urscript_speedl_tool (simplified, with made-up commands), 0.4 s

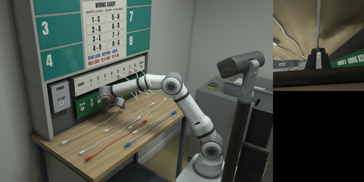R -73 724 1380, 38 68 62, -85 1 52, 11. Base. Camera 774, 1 41 91, 100 -2 0

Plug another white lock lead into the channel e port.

speedl(in_tool([-0.089, -0.100, -0.102, -0.51, 0.00, -0.45]), a=5)
rq_move(255)
set_base([0.000, 0.000, 0.000])
